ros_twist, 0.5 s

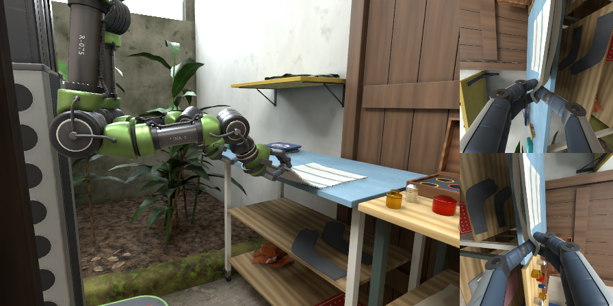R 545 -209 888, 93 25 -27, 26 7 96, 0, tips 0 -8 146, 12 3 147, -12 3 147. L 514 22 888, 96 2 -27, -27 -1 -96, 0, tips 0 7 146, 12 -5 147, -12 -4 147. Base. Camera 95 -903 1073, 36 92 -18, 93 -37 0

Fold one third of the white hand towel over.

right_twist: {linear: {x: 0.073, y: 0.011, z: 0.011}, angular: {x: -0.05, y: 0.22, z: 0.00}}
right_gripper: {position: 0.000}
right_thumb: {thumb_x: 0.000, thumb_y: 0.000, thumb_z: 0.000}
right_index: {index_x: 0.000, index_y: 0.000, index_z: 0.000}
right_middle: {middle_x: 0.000, middle_y: 0.000, middle_z: 0.000}
left_twist: {linear: {x: 0.073, y: 0.009, z: 0.013}, angular: {x: 0.00, y: 0.21, z: 0.00}}
left_gripper: {position: 0.000}
left_thumb: {thumb_x: 0.000, thumb_y: 0.000, thumb_z: 0.000}
left_index: {index_x: 0.000, index_y: 0.000, index_z: 0.000}
left_middle: {middle_x: 0.000, middle_y: 0.000, middle_z: 0.000}
cmd_vel: {linear: {x: 0.000, y: 0.000}, angular: {z: 0.000}}
